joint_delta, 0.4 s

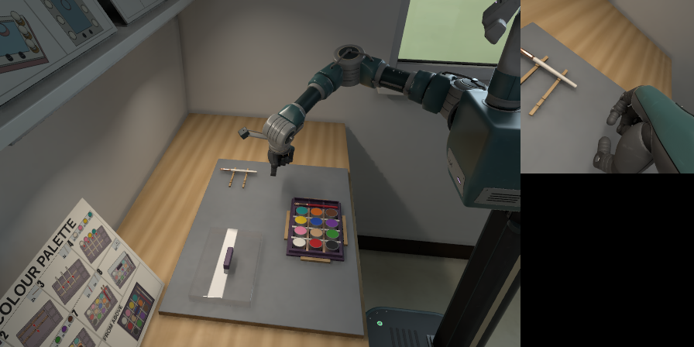R joints 96 34 -113 92 -103 98 -31, 554 -192 83, 1 7 -100, -2 -100 -7, 9, tips 18 30 107, 18 64 108, 6 44 74, -10 40 66, -21 39 60. Torso joints 632. Base. Camera 475 836 798, 10 -81 -57, -99 -13 1

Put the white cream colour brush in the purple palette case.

R472442487265468449330500t500500500i500500500m500500500r500501499l500500500 B500500500
